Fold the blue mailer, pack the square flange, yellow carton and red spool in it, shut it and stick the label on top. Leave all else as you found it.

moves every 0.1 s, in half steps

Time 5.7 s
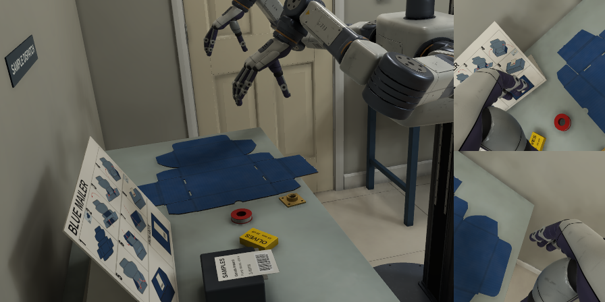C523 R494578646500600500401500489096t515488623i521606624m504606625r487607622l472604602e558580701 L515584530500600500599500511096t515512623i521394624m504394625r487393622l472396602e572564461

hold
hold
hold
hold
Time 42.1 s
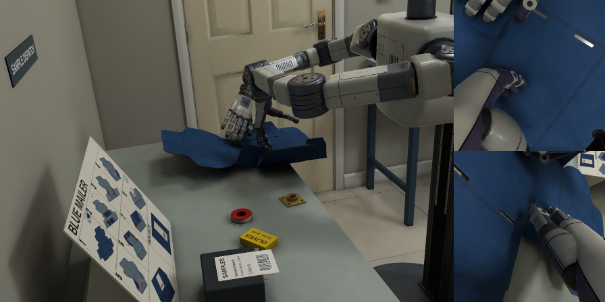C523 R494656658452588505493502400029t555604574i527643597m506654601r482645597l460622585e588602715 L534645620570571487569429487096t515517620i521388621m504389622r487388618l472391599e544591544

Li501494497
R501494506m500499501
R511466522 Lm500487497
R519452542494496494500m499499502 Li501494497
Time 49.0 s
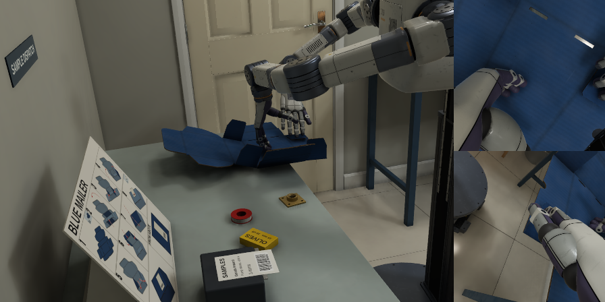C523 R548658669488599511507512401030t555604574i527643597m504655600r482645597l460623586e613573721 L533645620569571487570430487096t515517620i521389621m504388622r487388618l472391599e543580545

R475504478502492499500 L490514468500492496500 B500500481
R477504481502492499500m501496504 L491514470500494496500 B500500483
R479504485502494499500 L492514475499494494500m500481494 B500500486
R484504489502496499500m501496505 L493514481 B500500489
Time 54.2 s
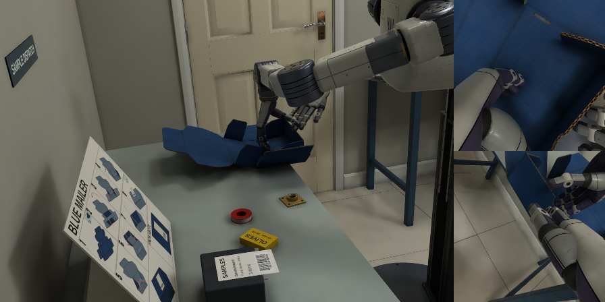C523 R566650645498600498426497433028t555604574i527643597m504650606r484641603l459626581e661620675 L534647620557582489580442486096t515517620i521388621m503388622r487388618l472391599e539582539

R496500500500500500500r497507491 Li500501500
R495502503r497507491
Rr497507490l500499501 Lm503491499
Lt500497502i500504502m502498502r501504502l500505503
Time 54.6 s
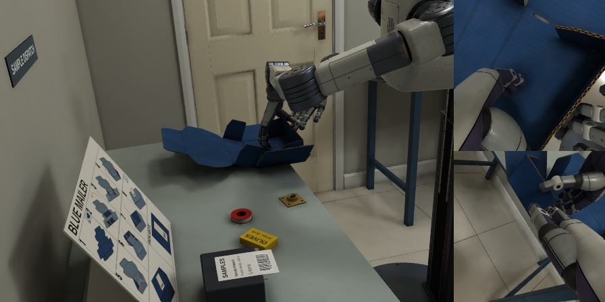C523 R566650645498600498426497433028t555604574i527643597m504650606r484642601l460623585e661620675 L536648619551585490584448485096t515518620i521389621m504386621r487388618l472391599e539584538

Rr496507490 L502516499t500489504i500510504m501510504r501511503l500510506
Rr496508489 Lt500488504i500510504m500512504r500511503l500509506
L506518499i500508502m500512503r500508502
Rr495508488 L508516498i500505501m500509502r500504501
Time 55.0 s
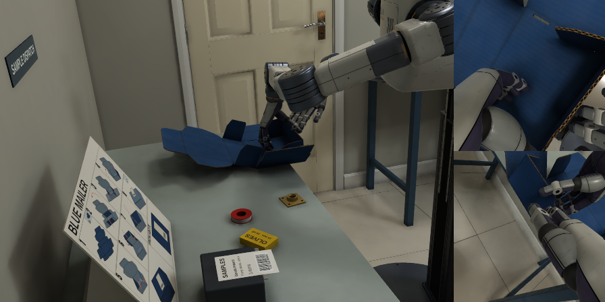C523 R566650645498600497426497433028t555604574i527643597m504650606r484643601l460623585e661620675 L535649620551585490584448485094t515507624i521399625m504396624r487399622l472400605e540584538

Rr495508488 L508514498t500503499i500504501r500506500l501502501
Rr495508487 L507516496t500492501i500512503m500505501l501504502
Rr495508487 Lt500477502i500519503m500510501r500499500l500501500
R494500506r495508486 L507516496t500476504i500521501m500512500r500508500l500508503
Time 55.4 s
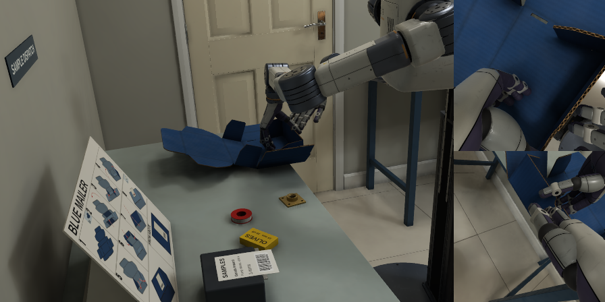C523 R566650645498600498426497433028t555604574i527643597m504650606r482645597l460623585e661620675 L536650620552585490583447485080t515501625i521409627m504405625r488404622l473404606e540585538

R498500532502490499500r496506488 L503512498500500496500t500487503i500510499m500508500r500510500l500508503
R503502563502480499500r500504491 Lt499496501i500500499m500502500
R505498581502478496500r503498503 Lt499516496i500482499m500490500r500491500l500492497
R500494584504482495500r504495509 Lt499518495m500486500
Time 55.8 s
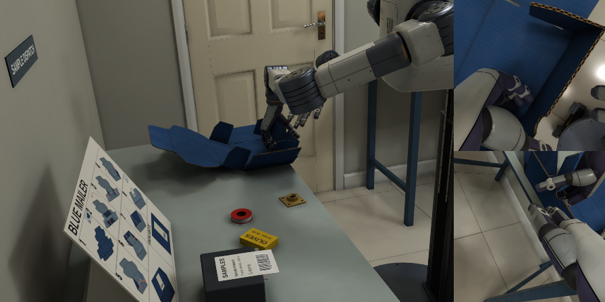C523 R566650656499600499434498425028t555604574i527643597m504650606r479651587l460623585e660615685 L536651619553584490583446485065t515495627i521417626m504413625r488411622l473411609e540585538

R496494556503490493500r503494510 Lt499516496i500484499m501484500
R499502482498504501500 L499504498t500504499i501485498m501487499r500495499l499495498
L497506499t500498501i501485498m501488500
Li501485497m501488499
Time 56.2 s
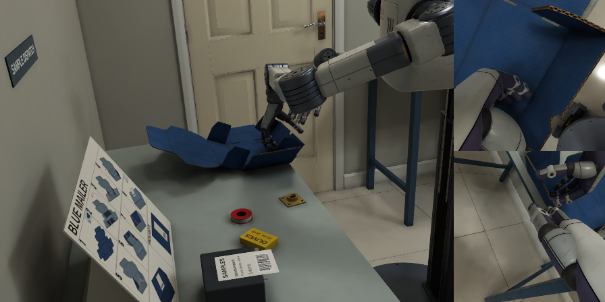C523 R566649658499600499435498424028t555604574i527643597m504650606r482645597l460623585e659614687 L536649620553584490583446485088t515507624i521407627m504403625r488401621l472402606e540585538

Li501486497r500501500
Li500487496m500491499
R496498516501498495500 Li501487496
R485482572504490476500e443478565 L497518495i501486495m500492500
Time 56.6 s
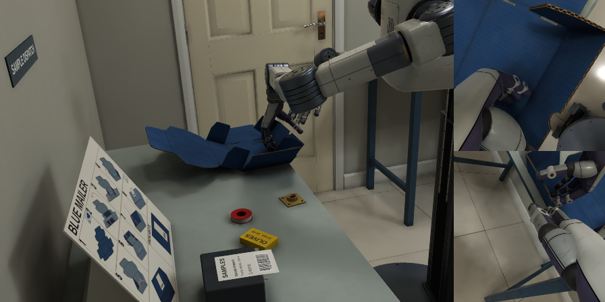C523 R566649659500600499436500424028t555604574i527643597m504650606r482645597l460623585e659613688 L536649620553584490583446485088t515505624i521404626m504401625r488401621l472401605e540585538

R472464620505484457500 L496524493498500497500
R456444613495492442500 L487524494i501487496
R449434578488506435500 L479524492m499492500
R441438545487518440500e373420572 L475522489i500484496
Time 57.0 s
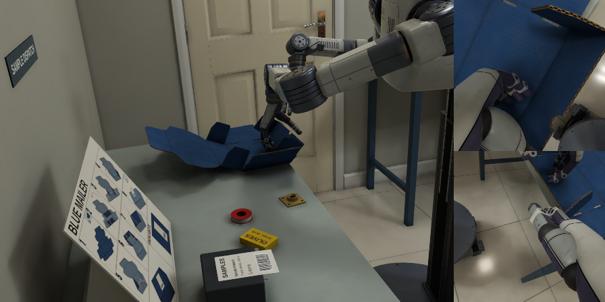C523 R561638680538592497444520420028t555604574i527643597m504650606r482645597l460623585e633601710 L535650620552585490583447484084t515505624i521407626m505406625r488401621l472401605e540585537

R432446527487526447500e392418554 L474520488i500481496m498487500
R426452521485534453500e399446526 L479520489i500481495m498487499
R419456516486538457500 L479522489i499480495m499487499
R413460511487540459500 L478522490m499487499
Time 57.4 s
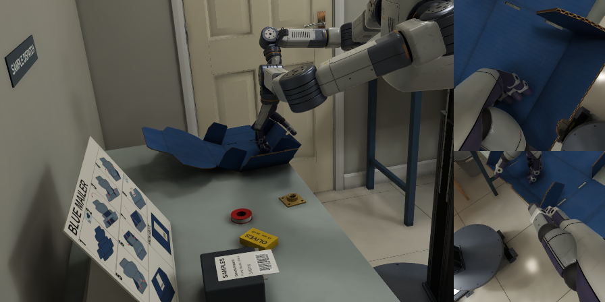C523 R547626684565572475436534431028t555604574i527643597m504650606r482645597l460623585e610591716 L530649619552585491583447484087t515505624i522404626m504403625r488401621l472401605e540584537

R400462505489544458500e400496478 L475524489i499481494
R386464501492552456500m500499500e400478481 L474524488
R376474496498560459500m500503496e406484473 L473526486i499481493
R375488487504564465500m500504495 L474524488
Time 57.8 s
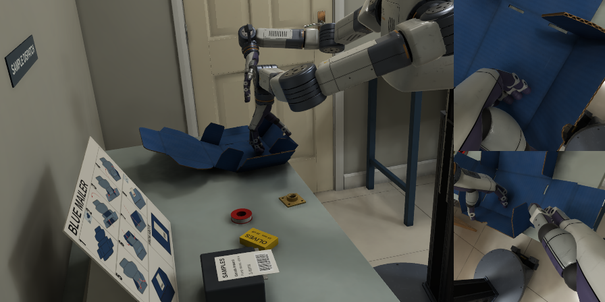C523 R526617683569548445428552455027t555604574i527643597m504648608r482645597l460623585e589589710 L526649618552585491584448483089t515505624i521402625m504401625r488401621l472401605e539584537

R378496469509566469500 L481524488
R384502451513564471500 Lm500489500
R391506433516564472500 Lm500490500
R400506420517564471500 Li499485495
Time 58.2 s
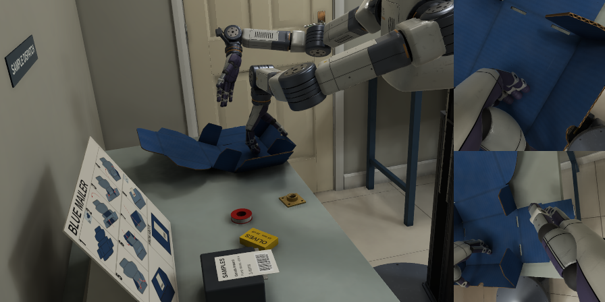C523 R501616673546540421430571495028t555604574i527643597m504650606r482645597l460623585e577589703 L524649618551585491584448484091t515505624i521398624m504400625r488401621l472401605e539583537

R408506413516560472500m500499500 L500526493i499487496
R410506405513558471500m500503496 Li500488496m500492499
R415506402513556471500m500504495 Li500490496
R422504407513552471500 Li500491497
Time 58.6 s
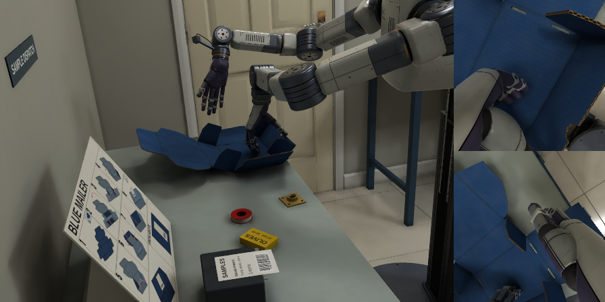C523 R482616652519542411453583529027t555604574i527643597m504649607r482645597l460623585e566590694 L524649618551586491584449484092t515505624i520397624m504400625r488401621l472401605e539583537

R451504443507532481500 Lm501493499
R479504480503512493500 Li500492498m501493500
Li500492498m500494500
Li500493497
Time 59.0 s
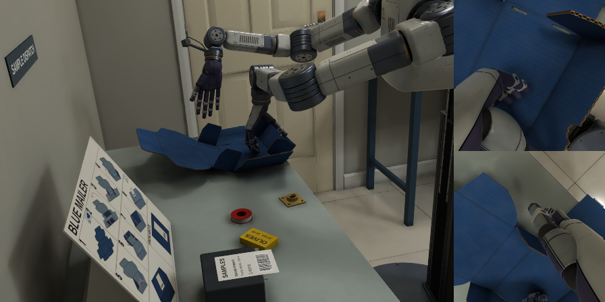C523 R476616645509545411464585539028t555604574i527643597m504650606r482645597l460623585e561589689 L523649618551586491584449484091t515505624i521398625m504400626r488401621l472401605e539583537

Li500493497m500495499
Li500494497
R494506501 Li500494498m500495499
R494506501 Li500495499
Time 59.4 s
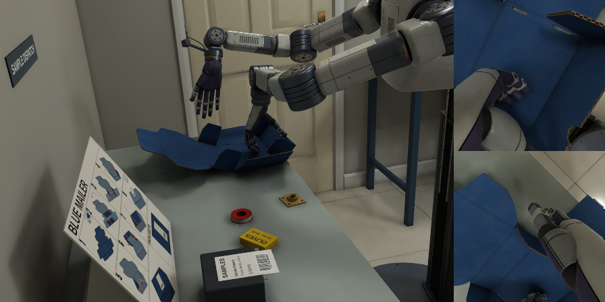C523 R475617645509544411464585539028t555604574i527643597m504650606r482645597l460623585e561589689 L523649618551586491584449484090t515505624i521399624m504400625r488401621l472401605e539583537

Lm500495500
Rm500499500 Li500496499m500496500
Rm500503496 Li500496499
Rm500504495 Lm500497500
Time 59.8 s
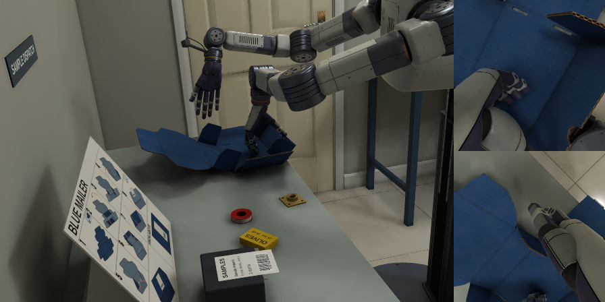C523 R475617645509544411464585539027t555604574i527643597m504649608r482645597l460623585e561589689 L523649618550586492584449484090t515505624i521400625m504401625r488401621l472401605e539583537

Rt504498501i500500501m500504495 Li500496500
Rt524479509i498497504m500501498r500499501 Li500497500
Rt529447525i496492507m500490504r502496503l502501500
Rt509415538i495489508m500486501r503494504l505501499 Li500497499m500498500
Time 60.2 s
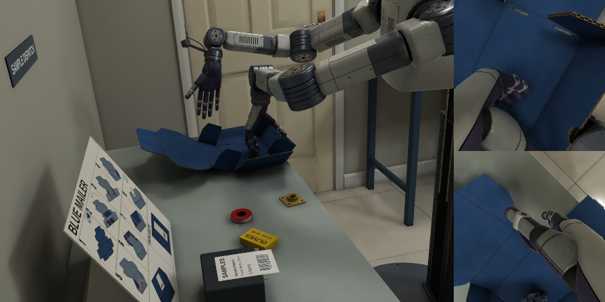C523 R475617645509544411464585539054t582571592i524637602m504643612r484642600l461624585e561589689 L523649618550586492584449484090t515505624i521401626m504400625r488401621l472401605e539583537

Rt465399532m500485500r504489505l507502499
Rt435411510i498494503m500492496r503493503l507501499
Rt444445495m500496498 Li500497499
Rt469473488r501497501 Lm499498500
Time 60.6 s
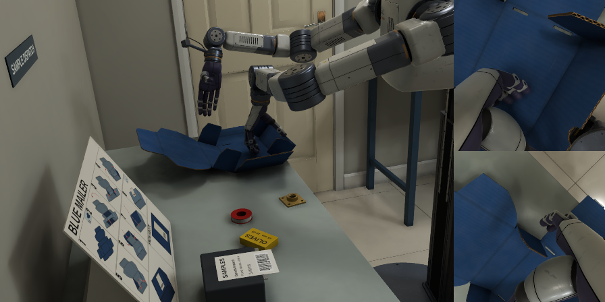C523 R475617645509544411464585539096t521470612i521630607m504631608r487634603l468625583e561589689 L523649618550586492584449484089t515505624i521401625m504401625r488401621l472401605e539583537

Rt489490492 Li500498499
Rt498496495
Rt498499497 Lm499498500
Lt498513496
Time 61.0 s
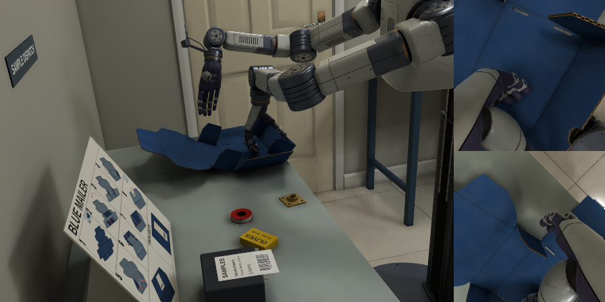C523 R475617645509544411464585539096t516464606i521629607m504630608r487631605l469625583e561589689 L522649618550586492584449484089t515505624i521401625m504401625r488401621l472401605e539583537

Lt498516494
Lt498514495
hold
Lt500501500
Lt500500501
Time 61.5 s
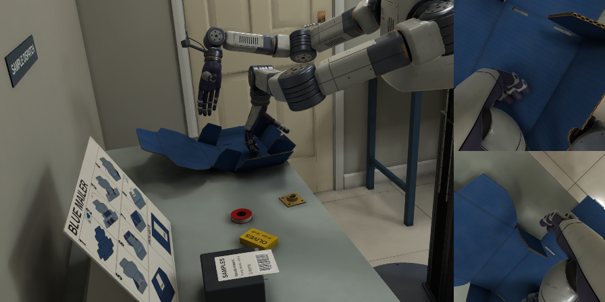C523 R475617645509544411464585539096t515464606i521629607m504630608r487631605l469625583e561589689 L522649618550586492584449484096t512521619i521401625m504401625r488401621l472401605e539583537

Lt500501500
hold
hold
hold
R519506542493474511500
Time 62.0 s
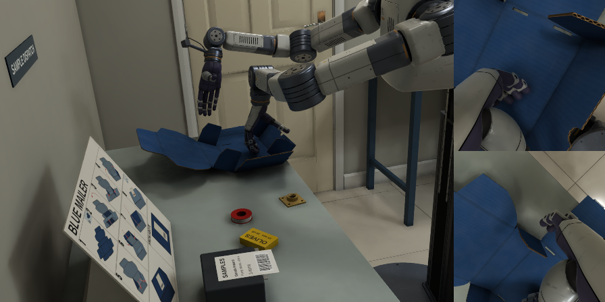C523 R476617645511544411462585537096t515464606i521629607m504630608r487631605l469625583e561589689 L522649618550586492584449484096t512522619i521401625m504401625r488401621l472401605e539583537

R543508582487448524500
R557510601485438530500
R558512591485436533500
R559516581485436533500 Lm500498500
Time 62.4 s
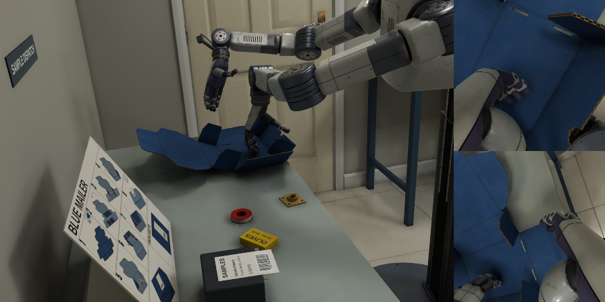C523 R489619665541540418434575504096t515464606i521629607m504630608r487631605l469625583e567589695 L523649618550586492584449484096t512522619i521401625m504401625r488401621l472401605e539583537

R561520570484436531500
R567522565484438531500
R573526559483438534500
R583530548483438534500e531506524
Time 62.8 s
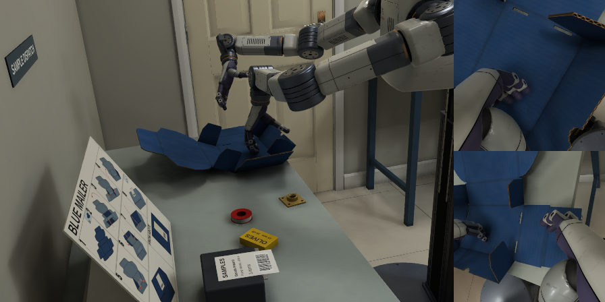C523 R506623679564544437425556463096t515464606i521629607m504630608r487631605l469625583e570589698 L522649618550586492584449484096t512522619i521401625m504401625r488401621l472401605e539583537

R592532536484438535500
R595536522488444542500
R593540511493452551500
R591542503499460557500
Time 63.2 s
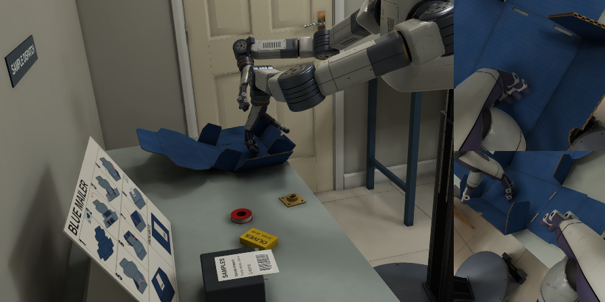C523 R527632684566564461432528432096t515464606i521629607m504630608r487631605l469625583e586593706 L522649618551586492584449484096t512522619i521401625m504402625r488401621l472401605e539583537

R588542498502464562500
R580544494503468563500e628466553
R573550486504472565500e623424556
R563560473504480568500e602390553
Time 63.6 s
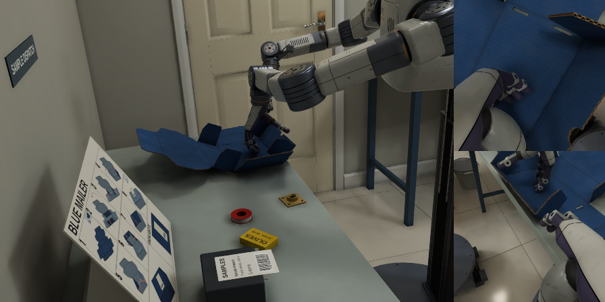C523 R543642682536590476443500418096t515464606i521629607m504630608r487631605l469625583e613586718 L522649618551586492584449484096t512522619i521401625m504401625r488401621l472401605e539583537

R552568462504486565500e568386538
R536570448503494555500e537428519
R521566438500500542500
R512558432499502533500
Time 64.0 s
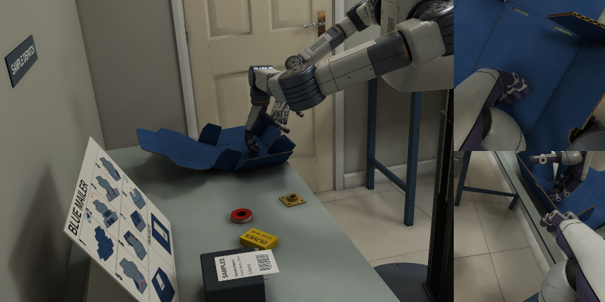C523 R549656670501598478451482415096t515464606i521629607m504630608r487631605l469625583e623572723 L522649618550586492584449484096t512522619i521401625m504401625r488401621l472401605e539583537

R510552428498502527500
R506540424498502520500
R499524426500504512500
R490498441503510505500
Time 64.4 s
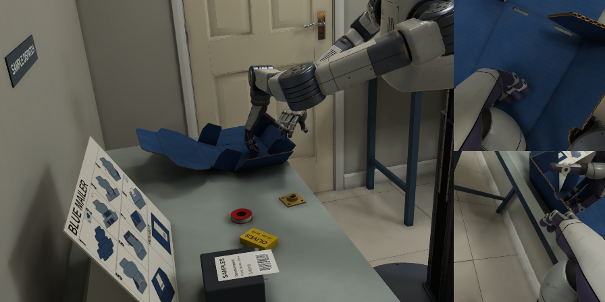C523 R550663654488597478451475416096t515464606i521629607m504630608r487631605l469625583e627582720 L522649618550586492584449484096t512522619i521401625m504401625r488401621l472401605e539583537

R480478456504516500500
R478468467506518494500
R479468469506518494500l500500501
R479474469506520494500
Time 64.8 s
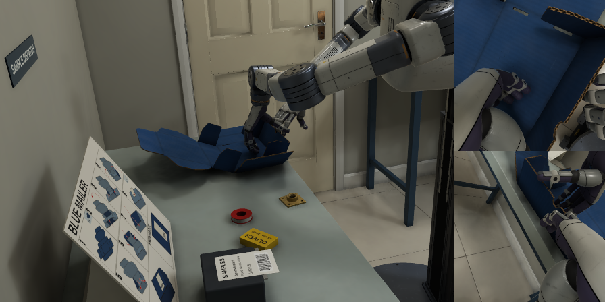C523 R546657647489598485440481422096t515464606i521629607m504630608r487631605l470624585e621578721 L522649618550586492584449484096t512522619i521401625m504401625r488401621l472401605e539583537

R480480470508520493500l500502498
R478482471509522492500l500502498
R478484476509522492500
R483490487506516494500l499503496
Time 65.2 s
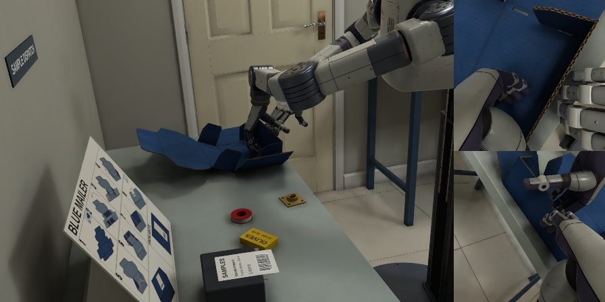C523 R542653642492599492428489432096t515464606i521629607m504630608r487631605l470622587e620587718 L522649618550586492584449484096t512522619i521401625m504401625r488401621l472401605e539583537

Rl499503496
R494500501l498505494
Rl498505494
Rl499504495 Lt501490504
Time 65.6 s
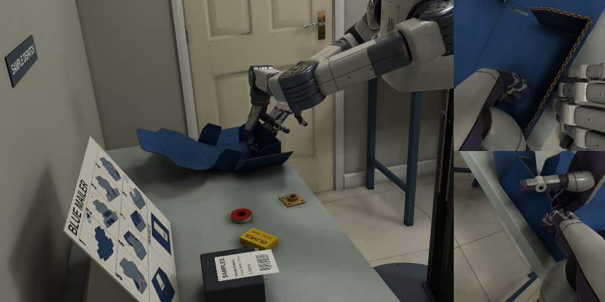C523 R542653641493599492427489433096t515464606i521629607m504630608r488631605l469625584e620589717 L523649618550586492584449484096t512522619i521401625m504401625r488401621l472401605e539583537

Rl499504495 Lt503482505
Lt504475506
Lt504471504
Lt504473501
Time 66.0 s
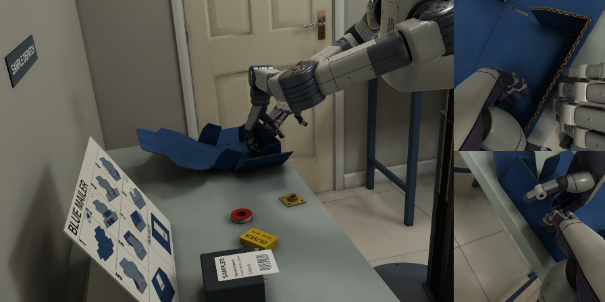C523 R542653641492599492427489433096t515464606i521629607m504630608r488631605l469625583e620589717 L523649618550586492584449484076t517492626i521401625m504401625r488401621l472401605e539583537

Lt503478499
hold
Rl499503495
hold
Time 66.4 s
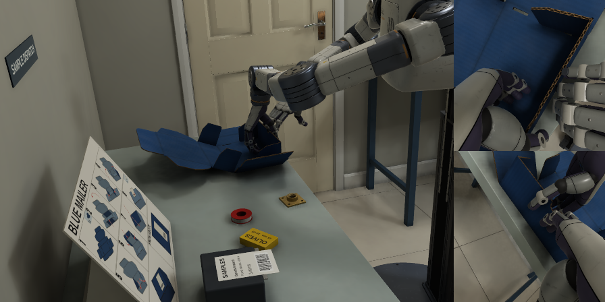C523 R542652641492599492427489433096t515464606i521629607m504630608r488631605l469625583e620589717 L523649618550586492584449484059t519475625i521401625m504401625r488401621l472401605e539583537

hold
R499500526502492499500l499504495 L506522494493500485500
R502498550502484499500 L504522495493500481500
R500498561502480499500l499502497 L503522493494500478500
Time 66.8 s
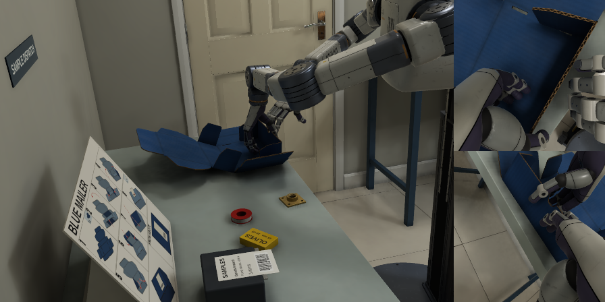C523 R543652648493599493432490427096t515464606i521629607m504630608r488631605l468628579e620582720 L522649618554584491582445485060t519476625i521401625m504401625r488401621l472401605e539583538

R493496562502482496500l501498503 L503522493494502478500
R484490578503484489500l501497505 L506522494
R473484591503484482500
R465474601501482471500
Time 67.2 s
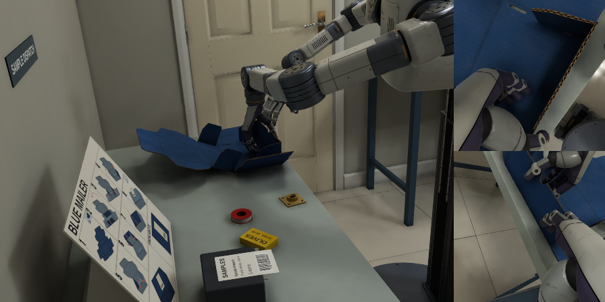C523 R539649665503600495441498419096t515464606i521629607m504630608r488631605l469625583e617571723 L522649618557581490580442484060t519476625i521401625m504401625r488401621l472401605e540583540

R461464605500482458500
R458450589494492448500
R454438563489506436500
R448434538490520433500
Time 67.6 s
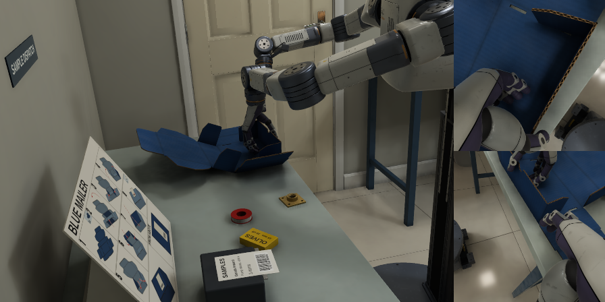C523 R532637682541590488445514418096t515464606i521629607m504630608r488631605l469625584e606582719 L522649618557581490580442484060t519476625i521401625m504401625r488401621l472401605e540583540

R439436523490530433500
R435442512492536437500
R430446505494540440500
R424452502498544443500
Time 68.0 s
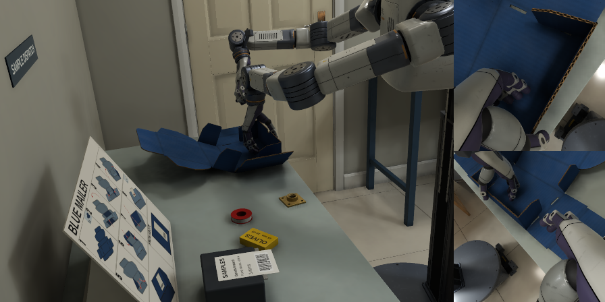C523 R520623684570564467435536433096t515464606i521629607m504630608r488631605l469625584e583586709 L522649618557581490580442484060t519476625i521401625m504401625r488401621l472401605e540583540

R419460498500548446500
R414472489504554456500
R411486481510560463500
R408498464515562467500
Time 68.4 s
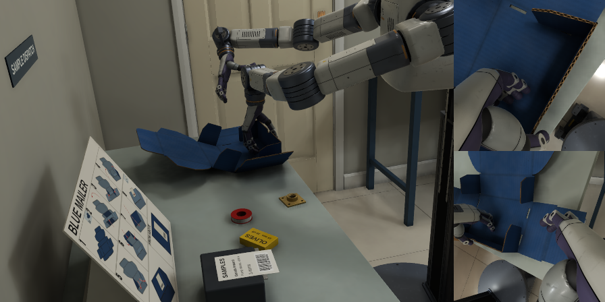C523 R502616680567543440429559463096t515464606i521629607m504630608r488631605l469625584e566581698 L522649618557581490580442484060t519476625i521401625m504401625r488401621l472401605e540583540

R409504445516564472500
R412506427517562474500
R417504417517560474500
R422502409515558475500e486504481
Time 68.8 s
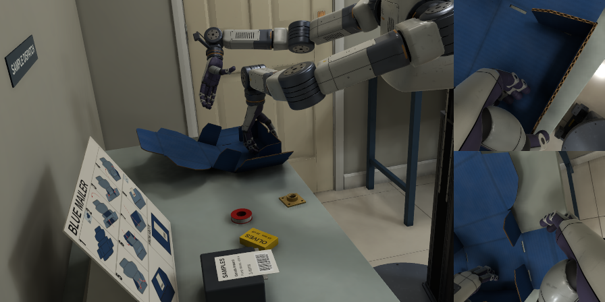C523 R483616663543540419435576503096t515464606i521629607m504630608r488631605l469625584e561582693 L522649618557581490580442484060t519476625i521401625m504401625r488401621l472401605e540583540

R426502405513558476500
R430504404513554478500
R431504401513552478500
R451502431508536486500
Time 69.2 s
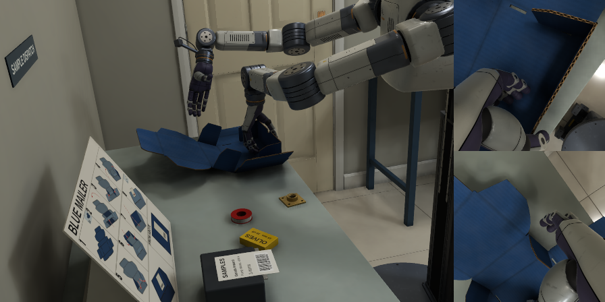C523 R468616642518543412454583532096t515464606i521629607m504630608r488631605l469625584e555582685 L522649618557581490580442484060t519476625i521401625m504401625r488401621l472401605e540583540

R478502471503516493500
R495504499
hold
hold
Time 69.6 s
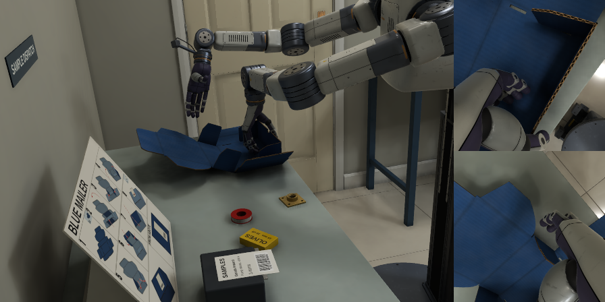C523 R467616641515544411456583534096t515464606i521629607m504630608r488631605l469625584e553582683 L522649618557581490580442485060t520476625i521401625m504401625r488401621l472401605e540583540

hold
R498502501
hold
R498502501
hold
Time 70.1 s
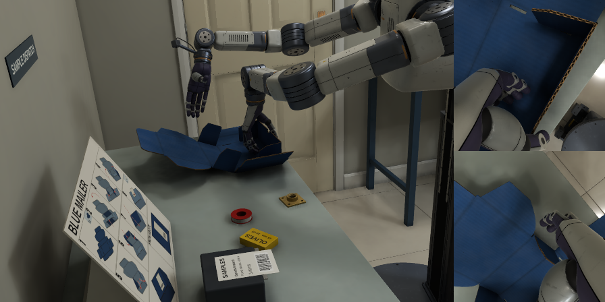C523 R467616640515544411456583534096t515464606i521629607m504630608r488631605l469625584e554582684 L522649618557581490580442484060t520476625i521401625m504401625r488401621l472401605e540583540

hold
R503548505499500503500t500502502i500498502m500497502r500497502l501498503
R507592508498500504500t500504505i500495504m500495504r500495505l502496505
R498598504497500499500i500496504m500495504r500495504
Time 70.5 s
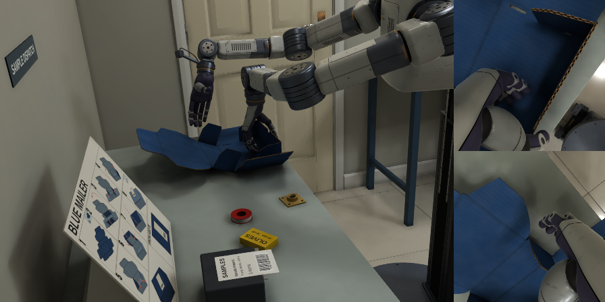C523 R468628641514543411455583533096t515467609i521626609m504627611r488627608l470622587e556586684 L522649618557581490580442484061t520476625i521401625m504401625r488401621l472401605e540583540

R482578494498500497500t500503504i500497504m500497503r500497503
R475554478497498490500t500501500i501500500m500499500
R480536463493496485500t501509505i500495502m500496501
R493518450491494489500t500501500i500498501m500499500
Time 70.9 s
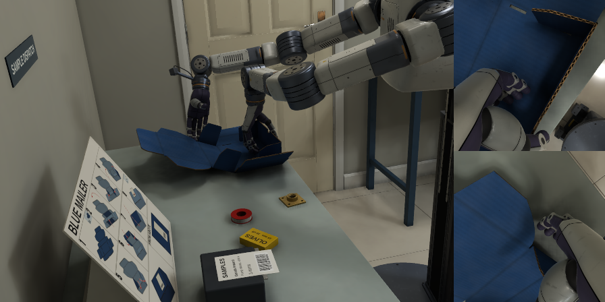C523 R465637635519538409461588528096t515472613i521623612m504623613r488626610l471621588e549587671 L522649618557581490580442484060t520477625i521401625m504401625r488401621l472401605e540583540

R507504446490496495500t500506503i500495503m500498501
R525496459483496510500t500509505i500493504m500497502e534540538
R538492477476492526500r500494505l501495505
R546496495473492537500t500506503m500498501
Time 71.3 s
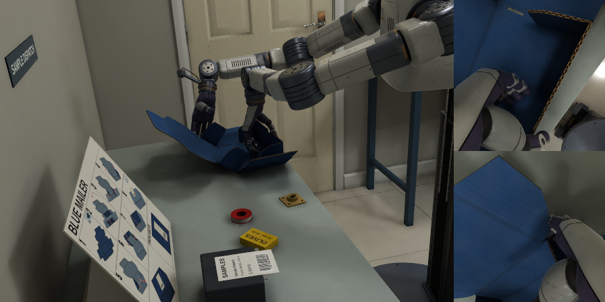C523 R471636629519528406450585515096t515481618i520619614m504620615r488623612l471618591e555594676 L522649618558581490580442485060t520477625i520403625m504402625r488401621l472401605e540583540

R546500507475492543500t500489495i501505498m500504499r500501499l500501499
R548506513474490546500t500488494i501507497
R546508519475490548500i501507497
R541512522475488548500i501503498
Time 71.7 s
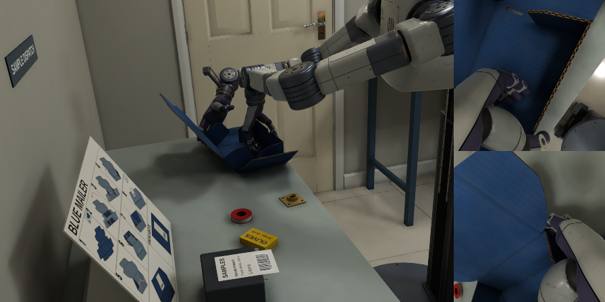C523 R482636631518518403423564497096t515470613i521627611m504624614r488625610l471621589e572606686 L522649618558581490580441485060t520477625i520403625m504402625r488401621l472401605e540583540

R537514522477486547500
R530516522480484547500i500499500
R527516521484482547500i500498502
R527518521487484541500i501497502
